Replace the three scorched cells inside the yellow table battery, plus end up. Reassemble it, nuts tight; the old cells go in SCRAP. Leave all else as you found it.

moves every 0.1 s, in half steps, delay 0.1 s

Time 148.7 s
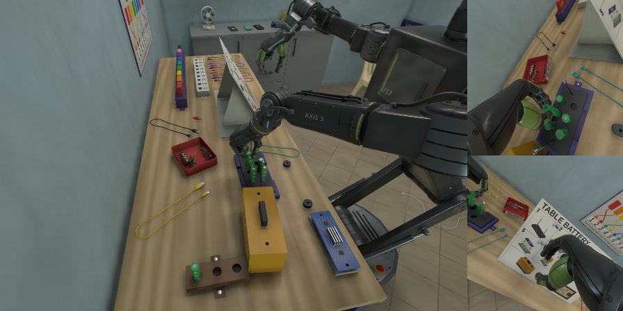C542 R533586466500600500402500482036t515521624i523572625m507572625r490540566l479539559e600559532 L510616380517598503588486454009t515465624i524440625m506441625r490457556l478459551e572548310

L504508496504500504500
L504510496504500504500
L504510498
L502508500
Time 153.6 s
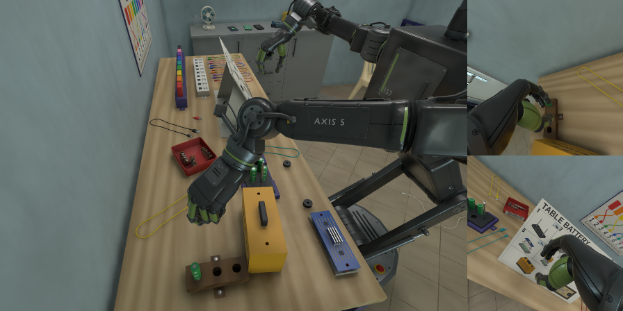C542 R533586466500600500402500482036t515521624i523572625m507572625r490540566l479539559e600559532 L485604317500600501578499562020t515471624i524436625m506435625r490460566l479461559e577540305

L466546419498456498500
L477548444498470500500
L489540473498486500500
L499526492
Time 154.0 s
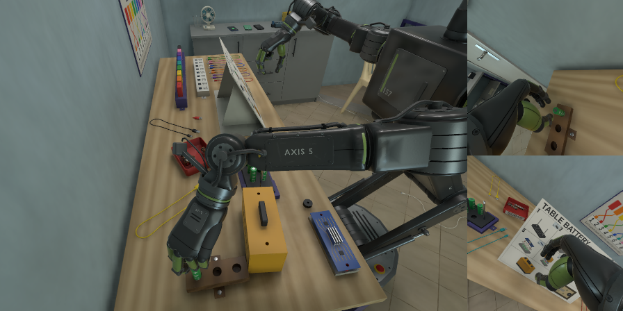C542 R533586466500600500402500482036t515521624i523572625m507572625r490540566l479539559e600559532 L478613301500600501557499582020t515471624i524436625m506435625r490460566l479461559e569552315

L502512500
hold
hold
hold
hold
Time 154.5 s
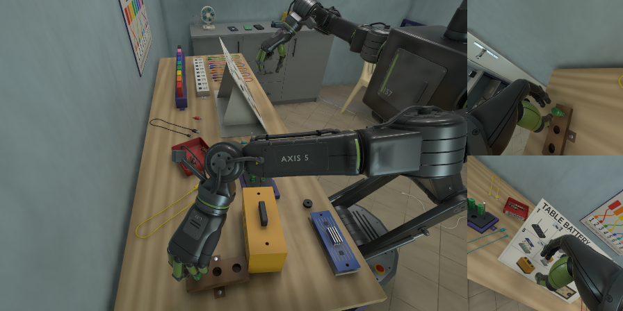C542 R533586466500600500402500482036t515521624i523572625m507572625r490540566l479539559e600559532 L477616301501600500557499582020t515471624i524436625m506435625r490460566l479461559e568555316

L504510498t500503500i500497500m501497500
L504522498
L502534500
L502538500500500502500m500499500
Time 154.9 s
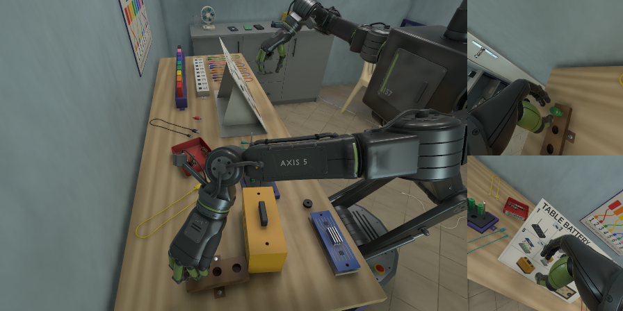C542 R533586466500600500402500482036t515521624i523572625m507572625r490540566l479539559e600559532 L478619301500600500557500582025t515473624i524433625m507433625r490460566l479461559e568556316

L502532500
L504520498
L504508500
hold
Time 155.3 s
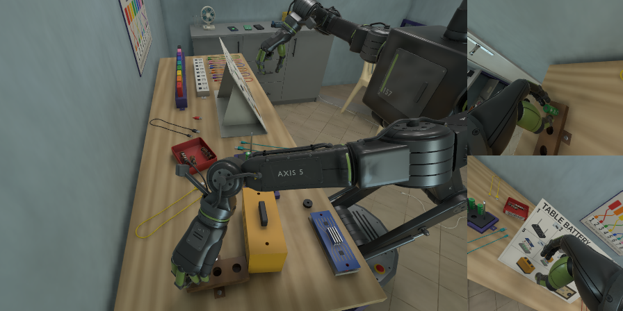C542 R533586466500600500402500482036t515521624i523572625m507572625r490540566l479539559e600559532 L477625301500600500557500582026t515474624i524433625m507432625r490460566l479461559e568560316

hold
L502498498
hold
hold
Lt500495500i500505500m500505500
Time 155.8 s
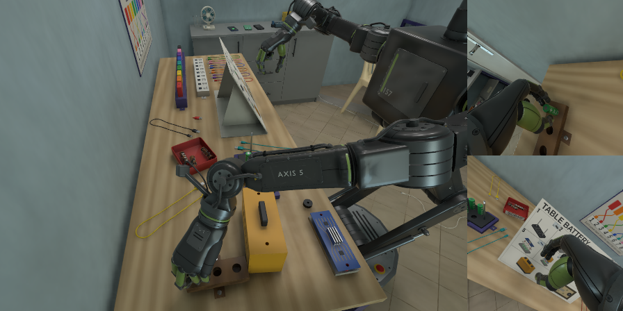C542 R533586466500600500402500482036t515521624i523572625m507572625r490540566l479540559e600559532 L477625301500600500557500582026t515474624i524433625m507432625r490460566l479461559e568560316

Lt500491500m500510500
Lt500496500i500505500m500505500
Lt500497500i500505500m500505500
Lt501497499i499502499m500502499
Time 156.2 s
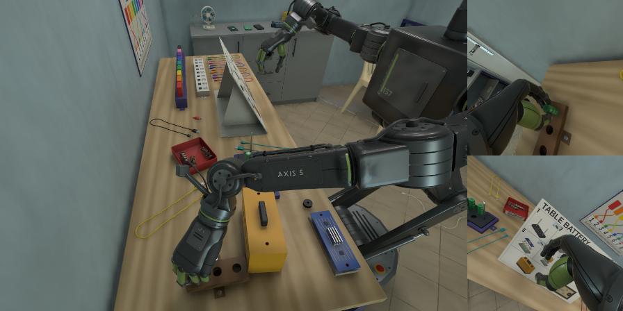C542 R533586466500600500402500482036t515521624i523572625m507572625r490540566l479539559e600559532 L477625301500600500557500582014t515468624i524438625m507439625r490460566l479461559e568560316

Lt502489497i499504499m499505498r500499498l500499498
Lt502482494i498507497m499508496r500500497l501500497
Lt502480493i499509497m499509496r500500497l501500497
Lt501481493i498511496m500511495r500500497l501500498
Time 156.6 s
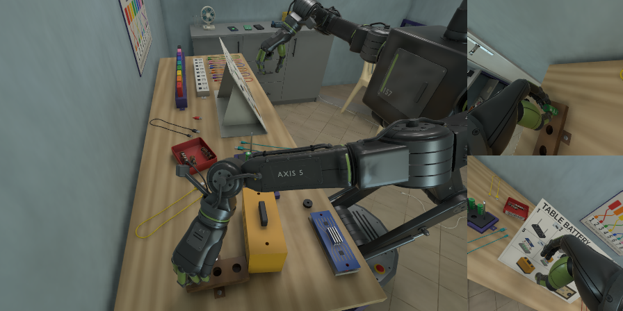C542 R533586466500600500402500482036t515521624i523572625m507572625r490540566l479539559e600559532 L477626301500600500557500582010t515465624i523439625m506440625r490460564l479461557e568560316

Lr500500497l500500498
Lr500500497l500500498
Lt501480493r500500497l500500498
hold
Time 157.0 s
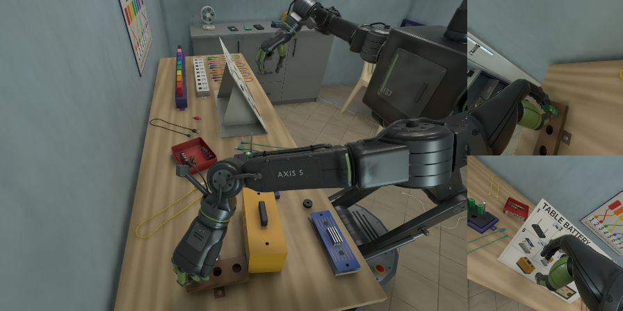C542 R533586466500600500402500482036t515521624i523572625m507572625r490540566l479539559e600559532 L477626301500600500557500582010t515465624i523440625m507441625r490460560l479461554e568560316

Lt501479492r500499497l500499498
L502494500
L502482500
L504468500t502480492r500499499l500499499
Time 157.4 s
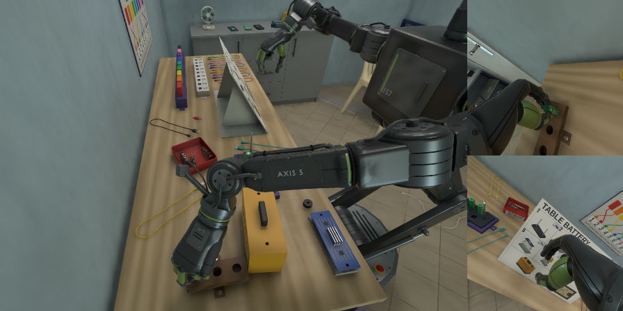C542 R533586466500600500402500482036t515521624i523572625m507572625r490540566l479539559e600559532 L477625301500600500557500582010t515465624i523440625m507440625r490459557l478460552e568560316

L504452500e502466500
L507440505m499512495r500499499l500499499e502460498
L515440529498500500500t502477491i498512496m499513494r500499499
L529450556496500500500r500498499
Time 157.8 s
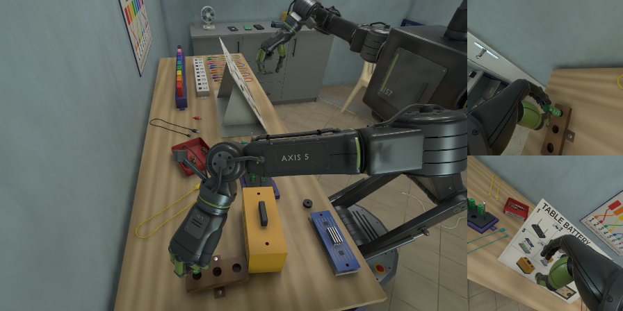C542 R533586466500600500402500482036t515521624i523572625m507572625r490540566l479540559e600559532 L479614304500600500557500582010t515465624i523440625m507441625r490458556l478458551e569551315

L541456581494500503500
L549458600496500502500t502478491
L554464610496500502500e505450516
L555470614494500503500t501479492i499511496m499512495e501454530
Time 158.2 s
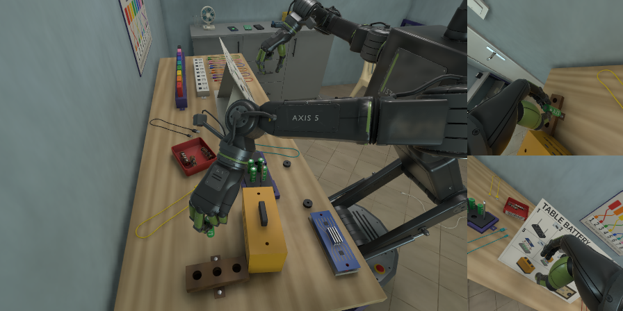C542 R533586466500600500402500482036t515521624i523572625m507572625r490540566l479539559e600559532 L486606321498600496557504582010t515465624i523440625m507441625r490457556l478458551e572542313

L555476616494500501500t501480492i499510496e496462541
L555478614496498500500e490476545
L555480616496498500500t501481493i498509497m499511495e486492545
L555484614496500502500
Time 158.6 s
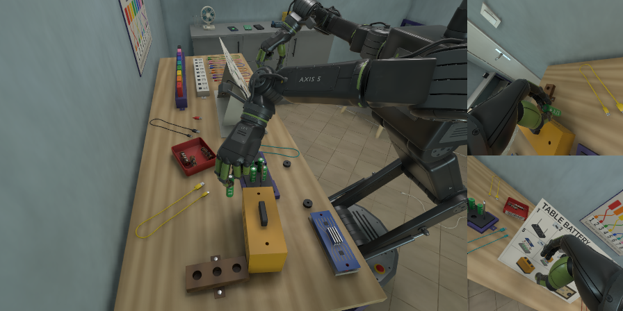C542 R533586466500600500402500482036t515521624i523572625m507572625r490540566l479540559e600559532 L498601345496600492556509582009t514465624i524440625m506441625r490457556l478458551e571534320

L557488615494500503500
L557490615494500501500
L557496617494500501500t502482493i498509497m500510495
L555500614496500502500t502483493e483520580
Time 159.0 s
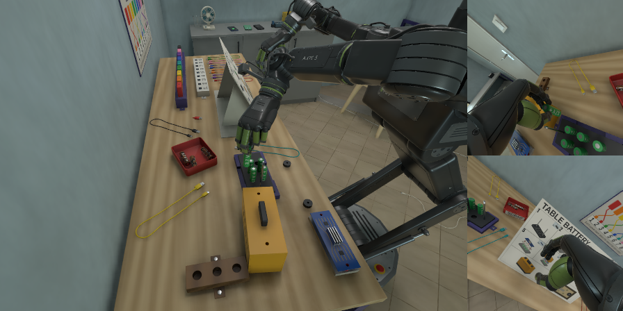C542 R533586466500600500402500482036t515521624i523572625m507572625r490540566l479539559e600559532 L510599373494599487556514581009t514465624i524440625m506441625r490457556l478458551e567533338

L549510602496500502500t502483494e478550568
L540518583496500500500t502482493e479566556
L527530554e484566540
L514542525e488562519
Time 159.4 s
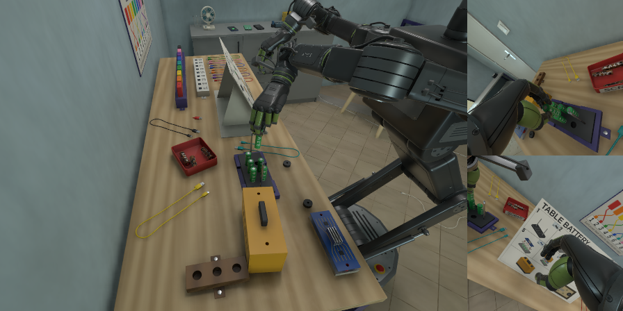C542 R533586466500600500402500482036t515521624i523572625m507572625r490540566l479540559e599559532 L518602391493598484556517581009t514465623i524440625m506441625r490457556l478458551e564541348

L507554507e489572507
L504560500e492574501
L502550498e496558500
L502528498500500502500e498536502
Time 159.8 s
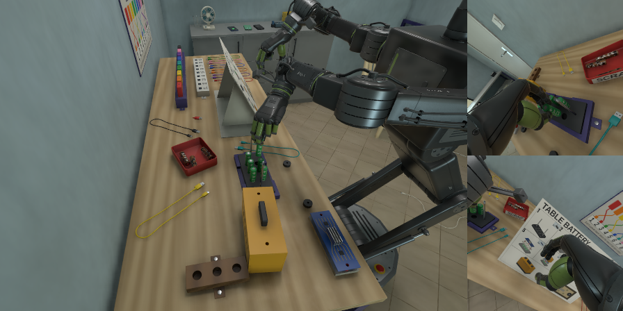C542 R533586466500600500402500482036t515521624i523572625m507572625r490540566l479539559e599559531 L519614393493598484556517581009t514465623i524440625m506441625r490457556l478458551e562556350

L502508498
hold
L502498498
hold
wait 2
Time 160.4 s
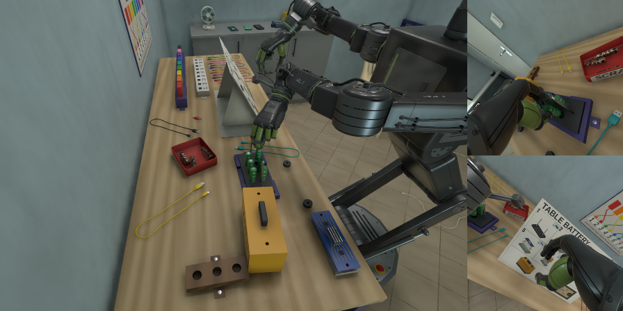C542 R533586466500600500402500482036t515521624i523572625m507572625r490540566l479539559e599559532 L519616393492598484556517581009t514465623i524440625m506441625r490457556l478458551e561560350

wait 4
L502500498498500500500
L504504498496500502500
L504508498494500503500
L504510500
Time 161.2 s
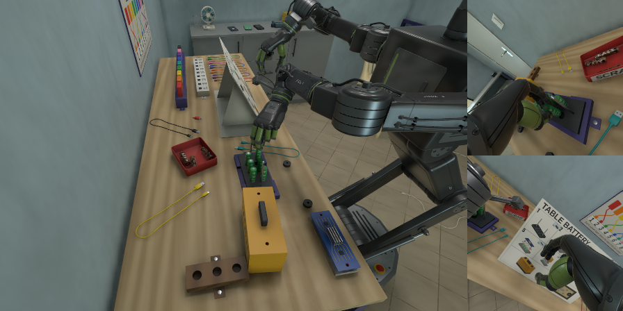C542 R533586466500600500402500482036t515521624i523572625m507572625r490540566l479539559e599559532 L519617393491598481556520580009t514465623i524440625m506441625r490457556l478458551e561561351

L502510500
L502510498
L502508498e500518504
L502508498e502524498
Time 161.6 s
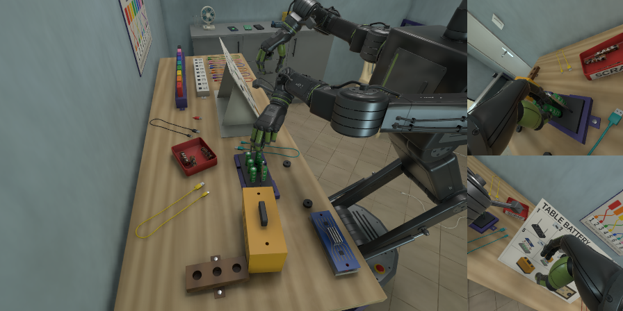C542 R533586466500600500402500482036t515521624i523572625m507572625r490540566l479539559e599559532 L519620393491598481556521580009t514465623i524440625m506441625r490457556l478458551e561562351

L504506500e500518504
L504504502e501512506
L504500502502500500500
L500500496510500497500
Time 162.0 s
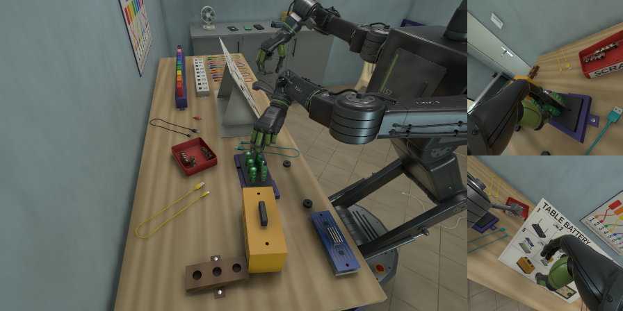C542 R533586466500600500402500482036t515521624i523572625m507572625r490540566l479539559e599559532 L520621393492598481556520580009t514465623i524440625m506441625r490457556l478458551e562566351

L497502488517500492500
L497500484519500492500i497510496m500511494
L497500484519500492500
L497504490514500495500
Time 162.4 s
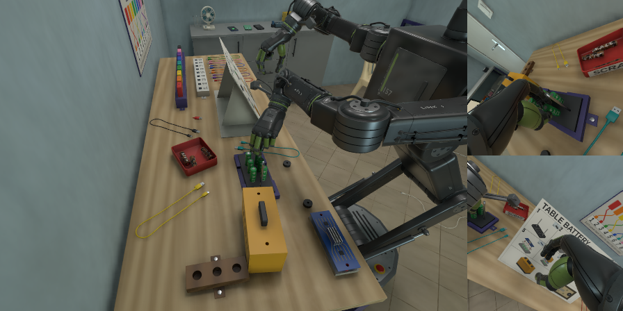C542 R533586466500600500402500482036t515521624i523572625m507572625r490540566l479540559e599559532 L519622391497600494557506582009t514465623i523440625m507441625r490457556l478458551e562567344

L500506496t503479492m499512494
L502508498t503477491i498511496
L502508498m499513494
L504506498
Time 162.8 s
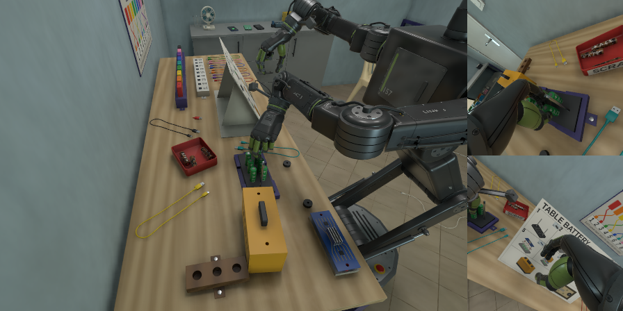C542 R533586466500600500402500482036t515521624i523572625m507572625r490540566l479539559e600559532 L518624391498600497557504582009t514465623i523440625m506441625r490457556l478458551e562569342

hold
hold
Lt503478491m499512494
Lt501489497i499505499m499506498
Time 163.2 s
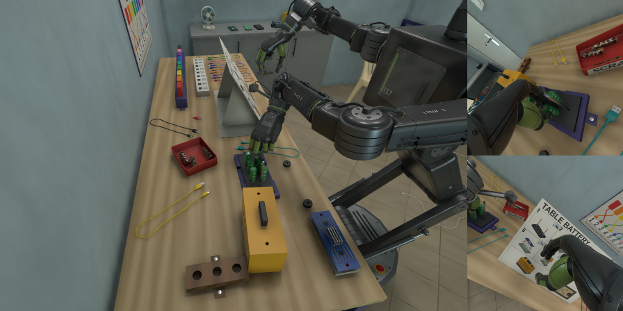C542 R533586466500600500402500482036t515521624i523572625m507572625r490540566l479540559e599559532 L519624391498600497557504582009t514465623i523440625m507441625r490457556l478458551e562569342

Lt500501500i500499500m500499500
Lt500503500i500498500m500498500
L502500498t500504500i500497500m501496500
hold
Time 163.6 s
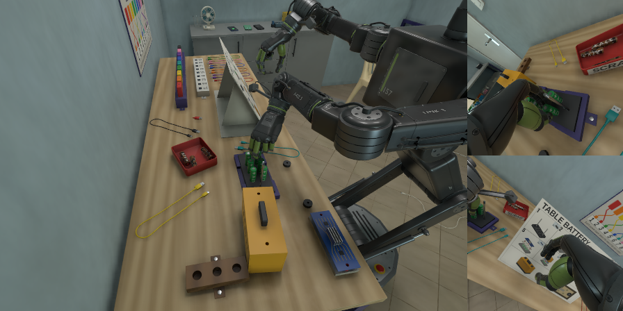C542 R533586466500600500402500482036t515521624i523572625m507572625r490540566l479539559e599559532 L519625391498600497557504582014t514468624i524438625m506439625r490457556l478458551e562569342

Lt500501500
hold
hold
L502488500
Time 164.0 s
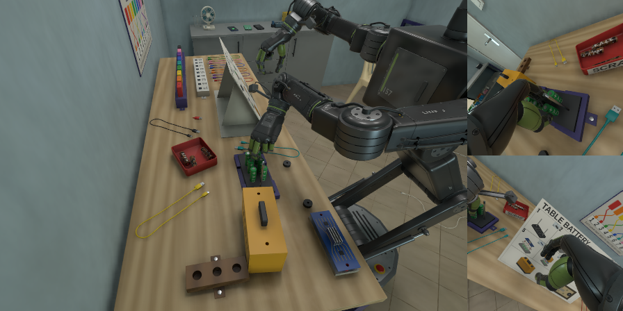C542 R533586466500600500402500482036t515521624i523572625m507572625r490540566l479539559e599559532 L519625391498600497557504582018t514469624i523436625m507437625r490457556l478458551e562569342

L502474500
L504460496m500499500
L505448491500502500500t500501500r500501502l500501501e497462494
Re502500500 L516446474500508500500r500502506l501502505e501436468
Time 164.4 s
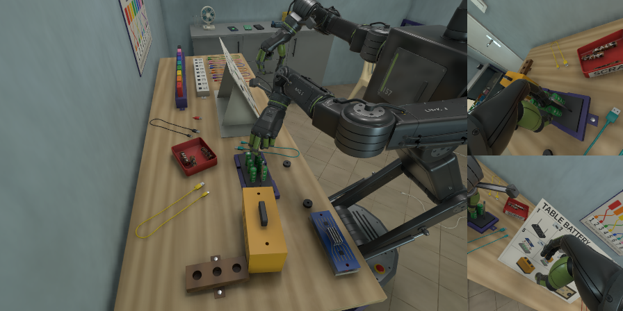C542 R533586466500600500402500482036t515521624i523572625m507572625r490540566l479540559e599559532 L519619391498600497557504582018t514469624i523436625m507436625r490457556l478458551e562567342

L533450449500518500500t501501501i500499500r500502504l500501504e510418435
L549460421500526498500t501501501r500503504l500501503e525414401
L559470402502530498500m499500500r500502504l500500502e539448378
L567480394502534498500
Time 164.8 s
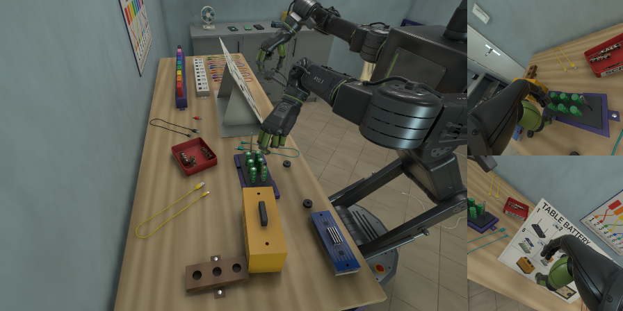C542 R533586466500600500402500482036t515521624i523572625m507572625r490540566l479539559e599559532 L526610378498600497568504573020t515471624i524435625m507436625r490460562l478460555e564551329

L566486392502536498500l501500502
L566494392500536498500r500500502
L566498392500536498500l500500502
L567506394500534498500r500499501e624508380
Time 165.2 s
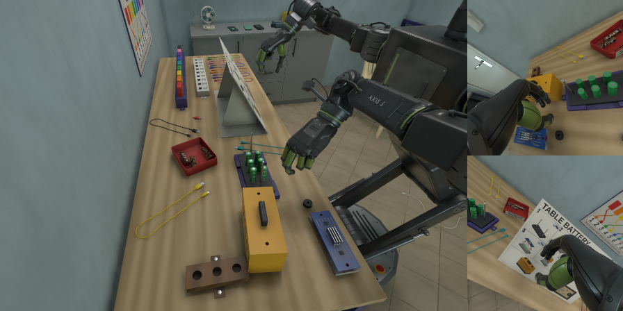C542 R533586466500600500402500482036t515521624i523572625m507572625r490540566l479539559e600559532 L542608352498600499587502550020t515471625i524435625m506436625r490461565l479460558e585549292

L566514392500534498500e648516386
L565524396500534498500l501501501
L563536398500532498500
L551548419500526498500
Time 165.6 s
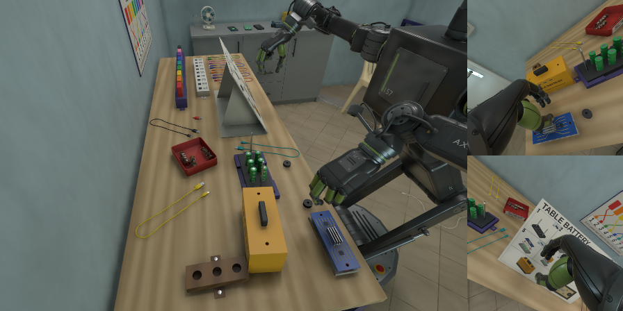C542 R533586466500600500402500482036t515521624i523572625m507572625r490540566l479539559e600559532 L554612333499600499596501529020t515471625i524435625m506436625r490460566l479461559e610553275

L535558445500518500500
L517550470500510500500
L505536488
L500518498
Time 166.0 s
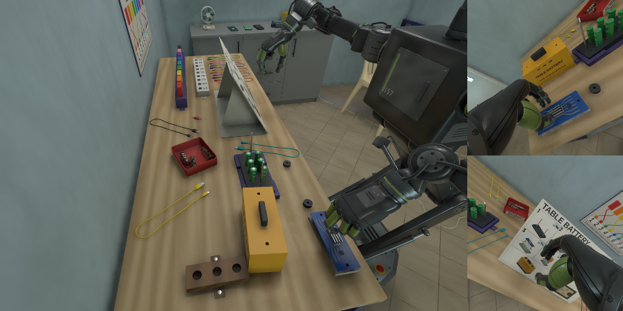C542 R533586465500600500402500482036t515521624i523572625m507572625r490540566l479540559e600559532 L561623323500600500599500517020t515471625i524435625m506436625r491460566l479461560e633560268

hold
hold
hold
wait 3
L498500500
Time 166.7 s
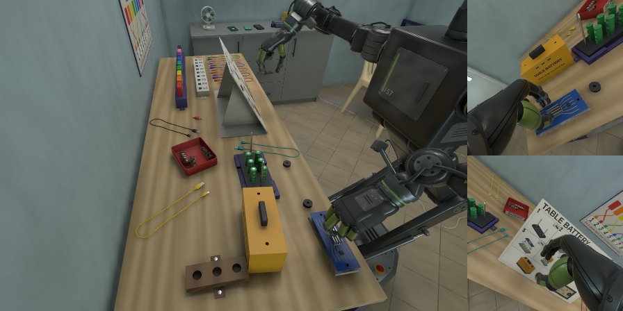C542 R533586466500600500402500482036t515521624i523572625m507572625r490540566l479539559e600559532 L561624323500600500598500518020t515471625i524435625m506436625r491460566l479461560e633561268

hold
L498500500
hold
hold
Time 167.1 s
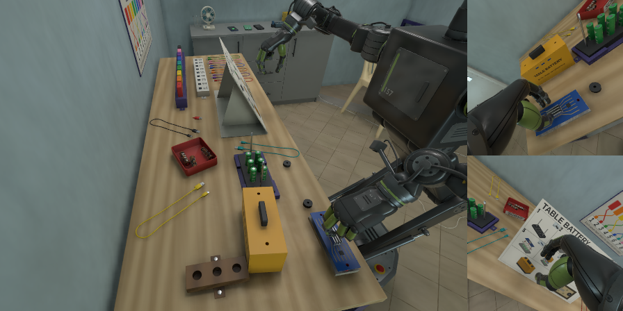C542 R533586466500600500402500482036t515521624i523572625m507572625r490540566l479539559e600559532 L560624323500600500598500518020t515471625i524435625m506436625r491460566l479461560e633561268

Lt500501500i500499500m500499500
L502502500t500513500i500487500m500487500
L502504500502502500500t500525500i500476500m500475500
L502506500t500523500i500477500m500477500
L500506500
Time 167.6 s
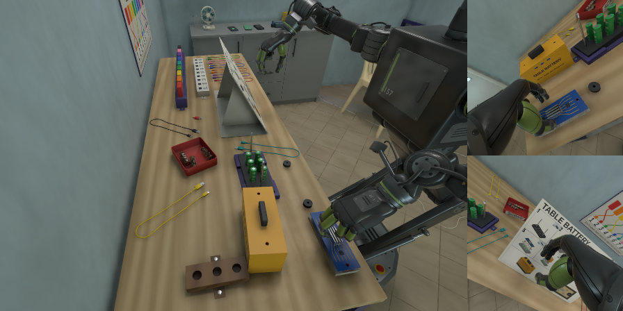C542 R533586466500600500402500482036t515521624i523572625m507572625r490540566l479539559e600559532 L560625323500600500599500517056t515488625i524417626m506417626r491460566l479461560e633561268

L500504500
L500504500
L500504500
L500504500
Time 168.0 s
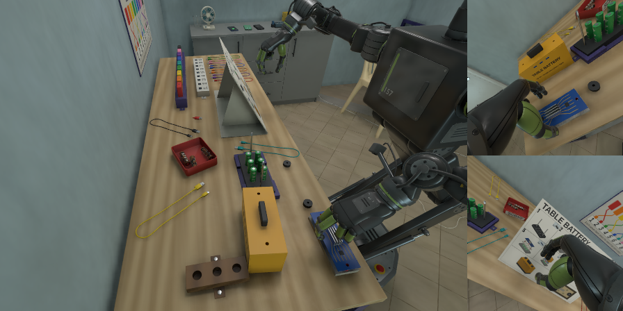C542 R533586466500600500402500482036t515521624i523572625m507572625r490540566l479539559e600559532 L560627323500600501599500517073t515497625i524409625m506409625r491460566l479461560e633561268

L502504500
L502504500
L500504500
L500504500
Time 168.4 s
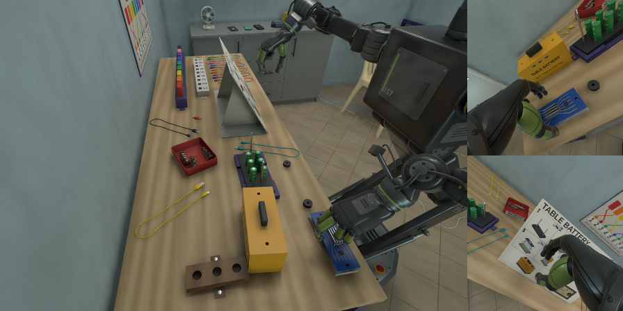C542 R533586466500600500402500482036t515521624i523572625m507572625r490540566l479539559e600559532 L560628323500600501599500517073t515497625i524409625m506409625r491460566l479461560e632562268

hold
L500502500
L500502500
L502502500
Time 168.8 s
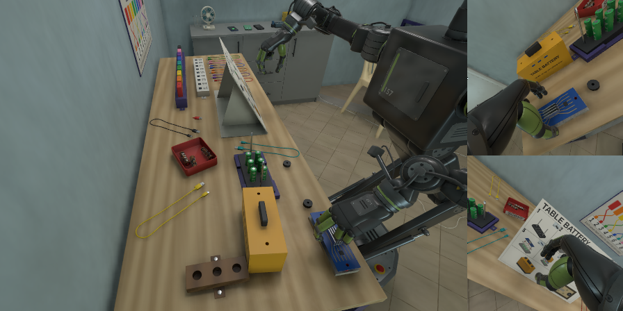C542 R533586466500600500402500482036t515521624i523572625m507572625r490540566l479540559e600559532 L560629323500600501599500517073t515497625i524409625m506409625r491460566l479461560e632562268

L502502500
L500502500
L500512500
L500524500
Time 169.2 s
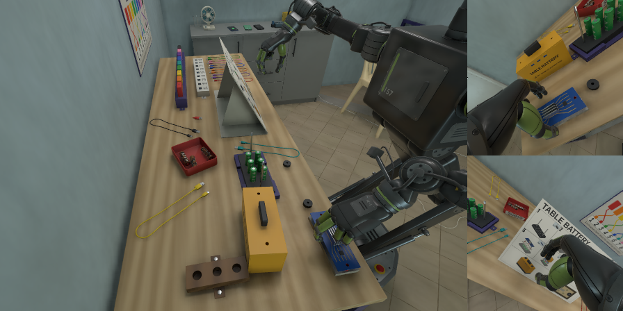C542 R533586466500600500402500482036t515521624i523572625m507572625r490540566l479540559e600559532 L560630323500600501599500517073t515497625i524409625m506409625r491460566l479461560e632562268

L502536500
L502540500
L500534500e484502501
L500522500e486500503
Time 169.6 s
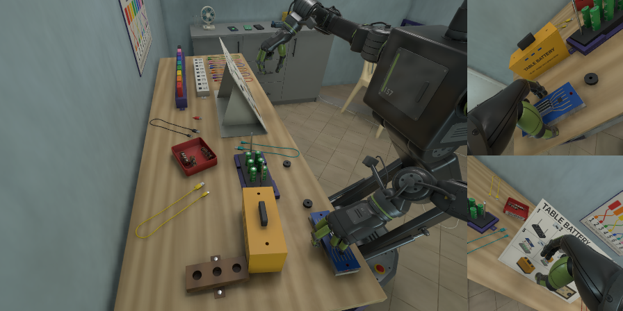C542 R533586466500600500402500482036t515521624i523572625m507572625r490540566l479539559e600559532 L561637323500600501599500517073t515497625i524409625m506409625r491460566l479461560e630564269

L500508500e494502503
hold
hold
hold
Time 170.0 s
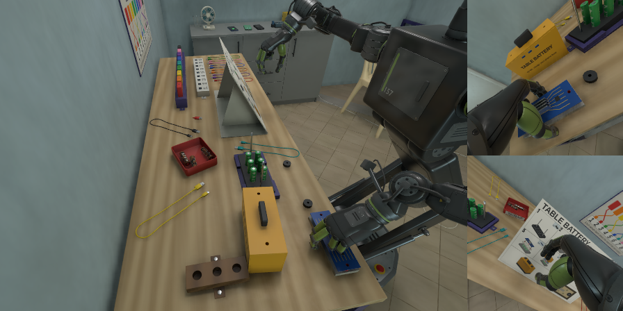C542 R533586466500600500402500482036t515521624i523572625m507572625r490540566l479540559e600559532 L560639323500600500599500517073t515497625i524409625m506409625r491460566l479461560e628564269

Lt500497500i500505500m500505500
hold
Lt500497500i500505500m500505500
Lt500497500i500505500m500505500
Lt500497500i500505500m500505500
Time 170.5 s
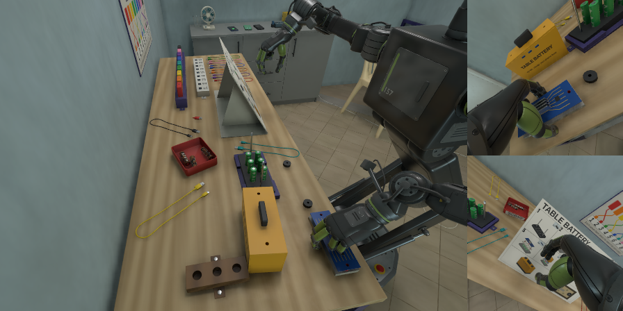C542 R533586466500600500402500482036t515521624i523572625m507572625r490540566l479539559e600559532 L560639323500600500599500517066t515495625i524414625m506413625r491460566l479461560e628564269

L500500498t500497500i500505500m500505500
Lt500497500i500505500m500505500
Lt500496500i500505500m500505500
L502500500i500505500m500505500
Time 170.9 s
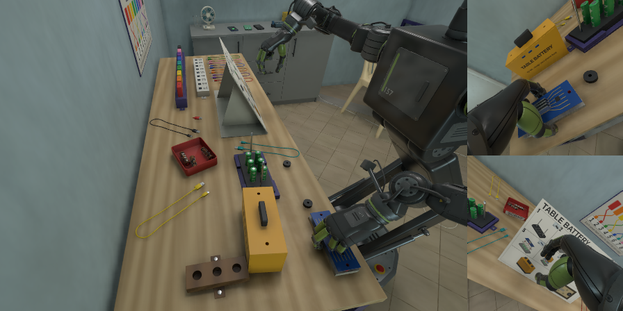C542 R533586466500600500402500482036t515521624i523572625m507572625r490540566l479540559e600559532 L560639323500600501599500517057t515492625i524420626m506420625r491460566l479461560e629564269

Lt500501500i500501500m501500500
Lt500488499i500505499m500505499r500500499l500500499
Lt501476497i499511498m500510497r500500497l500500498
Lt502467494i499515497m499515496l501500497
Lr500500497
